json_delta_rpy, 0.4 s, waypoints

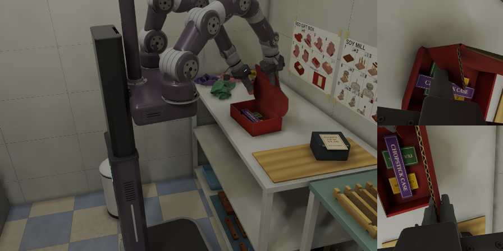R 571 32 231, 31 16 -94, 95 0 31, 6. L 534 180 151, 48 -20 -85, 12 -95 29, 0. Base. Camera -232 -1188 768, 27 84 -47, 95 -32 -3

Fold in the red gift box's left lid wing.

{"right": {"position": {"x": 0.9, "y": 0.7, "z": 0.2}, "rotation": {"roll": 0.3, "pitch": -0.5, "yaw": -0.3}, "grip": 0.00}, "left": {"position": {"x": 23.3, "y": -21.2, "z": -0.5}, "rotation": {"roll": -0.1, "pitch": -0.7, "yaw": -3.0}}, "base": {"forward": 0.1, "left": 0.0, "turn_left": 0.0}}
